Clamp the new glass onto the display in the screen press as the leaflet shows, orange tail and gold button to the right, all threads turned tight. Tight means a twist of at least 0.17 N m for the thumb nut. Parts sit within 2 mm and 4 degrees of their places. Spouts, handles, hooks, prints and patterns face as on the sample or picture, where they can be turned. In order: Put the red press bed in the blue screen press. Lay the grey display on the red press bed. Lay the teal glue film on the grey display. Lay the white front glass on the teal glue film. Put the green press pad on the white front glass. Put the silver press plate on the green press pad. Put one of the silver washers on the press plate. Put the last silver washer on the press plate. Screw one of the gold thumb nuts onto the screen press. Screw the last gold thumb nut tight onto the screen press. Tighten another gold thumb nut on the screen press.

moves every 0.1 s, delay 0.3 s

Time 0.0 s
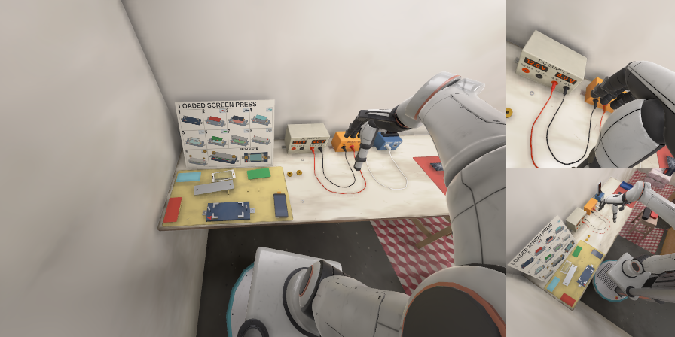C551 R585606356500600500519500598136t521485675i530648677m506649678r482650673l460647646e530529237

hold
B496498500
B485492500
B470485500
B458480500
B453477501
B454477501
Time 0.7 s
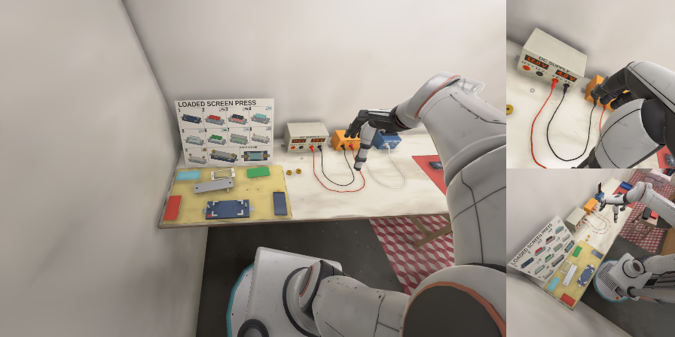C551 R585606356500600499519501598136t521485675i530649677m506649678r482650673l460647646e529529237

B460480500
R500500500 B471486500
B485492500
hold
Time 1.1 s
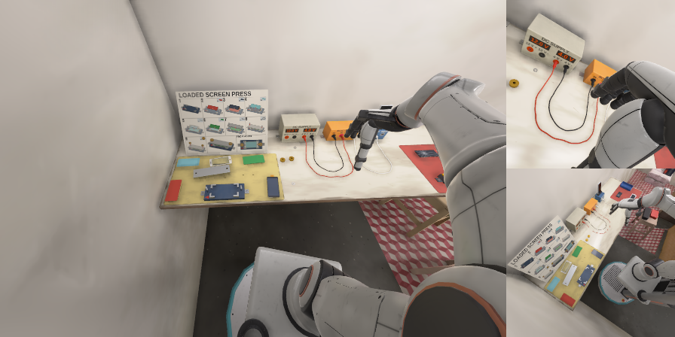C551 R585605356500600500519500598136t521484675i530648677m506649678r482650673l460647646e529529239

hold
hold
hold
hold
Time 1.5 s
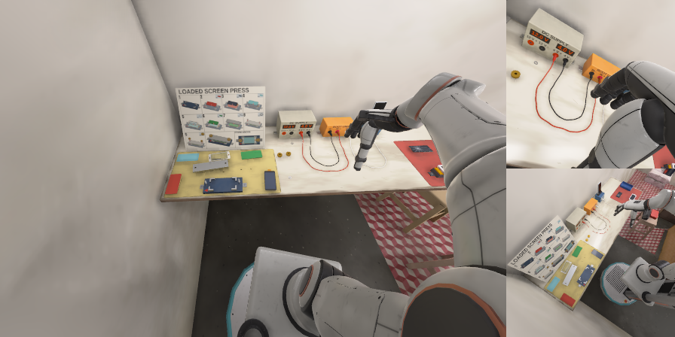C551 R585605356500600500519500598136t521484675i530648677m506649678r482650673l460647646e529529236

hold
hold
R500500500
R500505500e500505500
R500512499e500513500
